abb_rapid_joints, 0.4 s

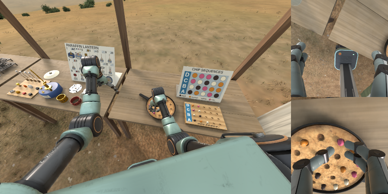R joints 16 -7 83 -7 -98 -65, 507 -191 74, 0 0 -100, 41 91 0, 19, tips 0 -19 145, 12 17 147, -12 17 147. L joints 48 -10 65 -8 -114 95, 628 151 267, 0 0 -100, 0 -100 0, 126, tips 0 75 145, 12 -74 147, -12 -74 147. Torso joints 859. Base. Camera 128 -18 793, 59 -14 -79, -23 -97 0
T_ROB_R: MoveAbsJ [16.1,-6.8,82.6,-6.5,-98.4,-65.1], vmax, fine, tool0;
T_ROB_R: g_MoveTo 18.9;
T_ROB_R: Set_thumb [0.0,-18.7,145.0];
T_ROB_R: Set_index [11.5,17.4,146.5];
T_ROB_R: Set_middle [-11.5,17.2,146.5];
T_ROB_L: MoveAbsJ [48.5,-10.4,65.3,-7.5,-114.0,94.8], vmax, fine, tool0;
T_ROB_L: g_MoveTo 126.1;
T_ROB_L: Set_thumb [0.0,75.1,145.4];
T_ROB_L: Set_index [11.5,-74.1,146.5];
T_ROB_L: Set_middle [-11.5,-74.1,146.5];
Set_torso [859.3];
Set_base [0.0,0.0,0.0];

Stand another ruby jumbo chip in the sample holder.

T_ROB_R: MoveAbsJ [15.9,-6.5,78.4,-6.2,-94.2,-64.7], vmax, fine, tool0;
T_ROB_R: g_MoveTo 19.1;
T_ROB_R: Set_thumb [0.0,-18.9,145.1];
T_ROB_R: Set_index [11.5,17.7,146.6];
T_ROB_R: Set_middle [-11.5,17.5,146.6];
Set_base [0.2,0.1,0.0];
